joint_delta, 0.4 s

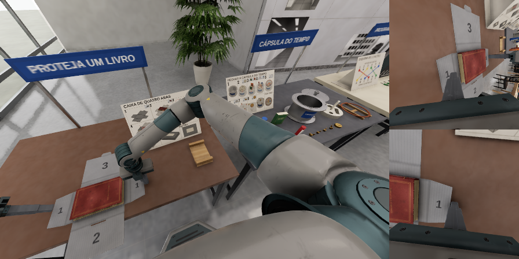R joints 82 -2 -114 97 -102 68 -75, 455 116 13, 0 0 -100, -3 -100 0, 0. L joints 62 78 -93 79 -44 68 -22, 465 508 51, -2 -67 -74, -2 -74 67, 0. Torso joints 765. Base. Camera 129 -24 689, 63 -24 -74, -36 -93 0

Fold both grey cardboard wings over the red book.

R502496504499502501501501 L500500500498500501499501 B500500500
